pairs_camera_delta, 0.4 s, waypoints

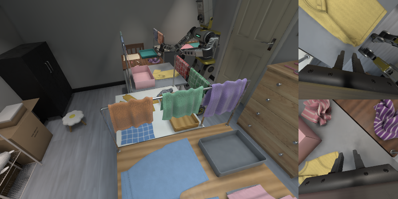R 112 -549 1726, -32 63 70, 34 -62 71, 30. L 360 -368 1497, -2 70 71, 79 -43 44, 24. Base. Camera 1583, -6 -77 -64

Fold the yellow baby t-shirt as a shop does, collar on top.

L: position x=+12 y=+6 z=+29 rotation rx=-3.9 ry=-18.2 rz=-18.9
